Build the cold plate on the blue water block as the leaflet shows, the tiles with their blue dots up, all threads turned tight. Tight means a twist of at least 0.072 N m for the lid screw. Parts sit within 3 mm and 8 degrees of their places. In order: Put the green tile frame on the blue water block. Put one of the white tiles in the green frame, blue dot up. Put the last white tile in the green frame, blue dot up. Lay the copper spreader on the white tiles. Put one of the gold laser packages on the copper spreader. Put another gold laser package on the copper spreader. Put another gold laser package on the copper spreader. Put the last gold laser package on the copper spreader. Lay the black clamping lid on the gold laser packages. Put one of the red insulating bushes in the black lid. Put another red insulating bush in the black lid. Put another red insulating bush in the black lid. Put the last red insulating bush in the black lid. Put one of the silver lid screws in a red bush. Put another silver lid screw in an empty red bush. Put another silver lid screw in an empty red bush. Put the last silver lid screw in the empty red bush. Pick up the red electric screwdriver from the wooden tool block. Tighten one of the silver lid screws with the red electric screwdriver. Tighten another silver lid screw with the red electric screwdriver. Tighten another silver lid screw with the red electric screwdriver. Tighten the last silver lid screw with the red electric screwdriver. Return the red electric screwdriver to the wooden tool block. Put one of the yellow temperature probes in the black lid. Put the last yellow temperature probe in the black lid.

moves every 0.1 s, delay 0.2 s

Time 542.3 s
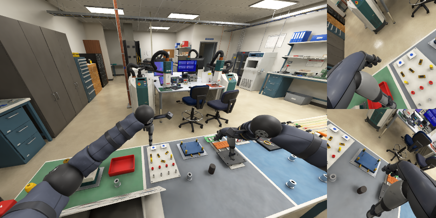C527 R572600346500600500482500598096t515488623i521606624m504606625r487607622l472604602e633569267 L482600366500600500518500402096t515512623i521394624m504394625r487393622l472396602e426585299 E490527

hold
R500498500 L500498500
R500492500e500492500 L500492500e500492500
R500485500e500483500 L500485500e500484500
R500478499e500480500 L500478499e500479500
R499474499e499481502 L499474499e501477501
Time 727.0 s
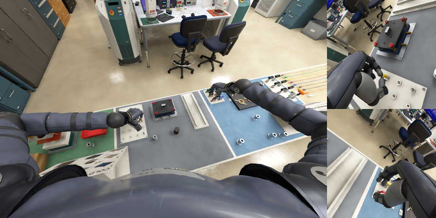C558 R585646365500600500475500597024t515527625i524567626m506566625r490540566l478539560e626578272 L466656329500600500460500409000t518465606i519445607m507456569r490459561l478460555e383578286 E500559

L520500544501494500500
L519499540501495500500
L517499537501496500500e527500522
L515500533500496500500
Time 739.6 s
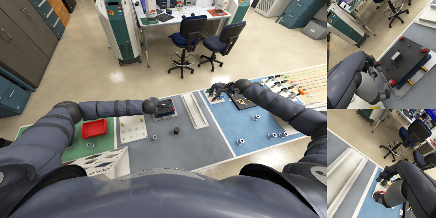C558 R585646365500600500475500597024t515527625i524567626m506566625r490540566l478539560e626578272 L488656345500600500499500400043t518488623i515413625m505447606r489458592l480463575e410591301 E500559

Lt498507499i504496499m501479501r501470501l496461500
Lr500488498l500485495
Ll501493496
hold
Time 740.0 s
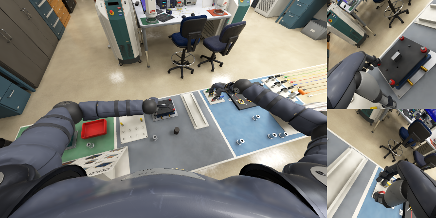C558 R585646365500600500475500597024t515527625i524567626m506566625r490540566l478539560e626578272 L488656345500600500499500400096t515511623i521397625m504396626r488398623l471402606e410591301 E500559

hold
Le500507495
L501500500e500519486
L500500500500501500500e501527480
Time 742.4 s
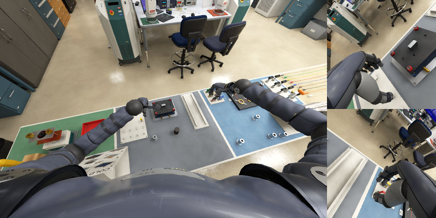C558 R585646365500600500475500597024t515527625i524567626m506566625r490540566l478539560e626578272 L467650340500600501501501400064t515492624i521413625m504412626r487413622l473413609e402615264 E500559

L450485486499485500500t500495500i500502500m500501500
L451485485500484500500t500501500m500502500e471481479
L450486484500483500500t500502500
L450486484499483501500
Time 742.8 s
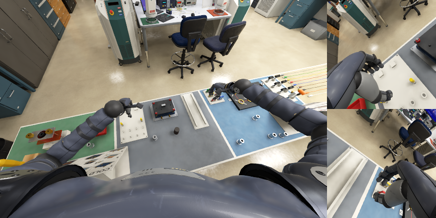C558 R585646365500600500475500597024t515527625i524567626m506566625r490540566l478539560e626578272 L444643334500600500520500402059t515488624i521415625m504413626r487415622l473413609e388608254 E500559

L450487483499482501500
L451487483500481500500
L452487482500481500500
L452487482500482501500e479468479
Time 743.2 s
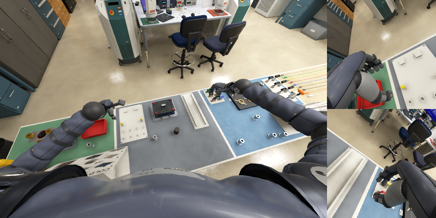C558 R585646365500600500475500597024t515527625i524567626m506566625r490540566l478539560e626578272 L423637327500600500545500411060t515490624i521416625m504416626r487415622l473413609e378598244 E500559

L452488482499482501500e480466479
L453489481499481500500
L454489480500481500500
L455488478500481501500
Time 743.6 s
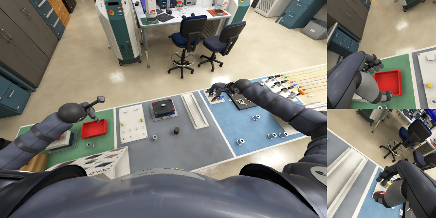C558 R585646365500600500475500597024t515527625i524567626m506566625r490540566l478539560e626578272 L401631319500600500568500427060t515490624i521416625m504416626r487415622l473413609e369583234 E500559

L456488476499481501500
L457489473499481500500
L457490471500481500500
L458491469500481501500
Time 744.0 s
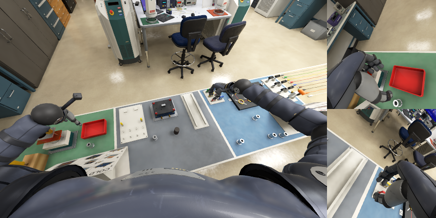C558 R585646365500600500475500597024t515527625i524567626m506566625r490540566l478539560e626578272 L382626309500600500586500449060t515490624i521416625m504416626r487415622l473413609e370581220 E500559

L460491466499480501500
L461491464499480501500e513507477
L462491462499481500500e513505477
L463491460499482500500e514506479
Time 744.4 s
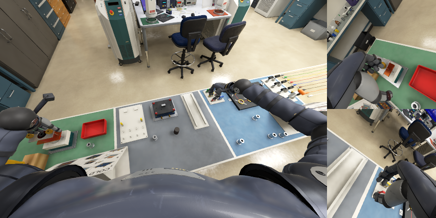C558 R585646365500600500475500597024t515527625i524567626m506566625r490540566l478539560e626578272 L364621295500600501597500477060t515490624i521416625m504416626r487415622l473413609e377586209 E500559

L464492459499482500500e514506481
L464492460500482501500e512504483
L464492460500483501500
L465493460499484500500
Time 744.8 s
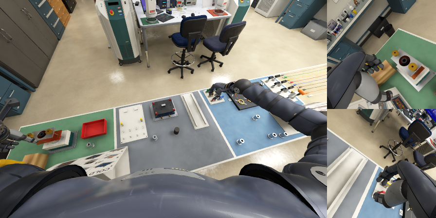C558 R585646365500600500475500597024t515527625i524567626m506566625r490540566l478539560e626578272 L348617278500600501600500504060t515490624i521416625m504416626r487415622l473413609e382588200 E500559

L466494460499485500500
L468496462499487500500e506498489
L471498466500492501500e506495488
L475500469500497501500e508498488
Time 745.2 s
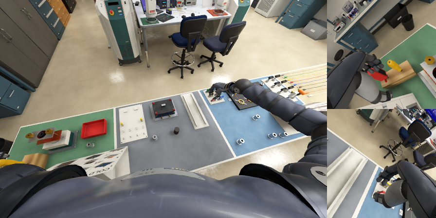C558 R585645365500600500475500597024t515527625i524567626m506566625r490540566l478539560e626578272 L332614261500600500596499527060t515490624i521416625m504416626r487415622l473413609e386589195 E500559

L480503474e508500490
L485506479e508501493
L489507484e508507497
L492507488e508513502
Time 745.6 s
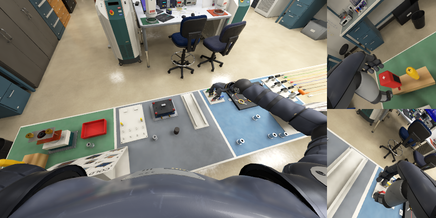C558 R585645365500600500475500597024t515527625i524567626m506566625r490540566l478539560e626578272 L322614248500600501595500532060t515490624i521416625m504416626r487415622l473413609e389588191 E500559

L496505494e505510503
Le502503502
L500500500
hold
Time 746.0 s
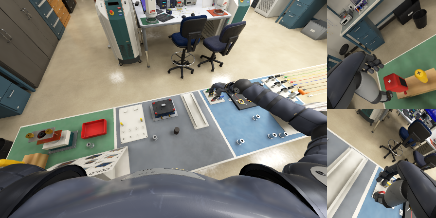C558 R585645365500600500475500597024t515527625i524567626m506566625r490540566l478539560e626578272 L319617244500600500595500532060t515490624i521416625m504416626r487415622l473413609e392592191 E500559

L500502500
L500509501499505500500
L500517502499509500500
L500526502500509500500
